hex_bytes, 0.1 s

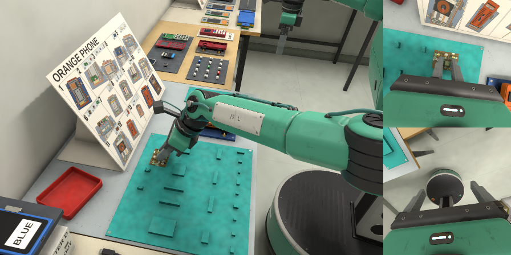R 353 447 1027, 0 100 0, 34 0 94, 110. L -48 584 583, -49 86 10, 19 -1 98, 19. Base. Camera 1406, 4 64 77, 100 -6 0

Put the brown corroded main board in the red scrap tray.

8008008008008008000007F3800802800800800FFF800800800
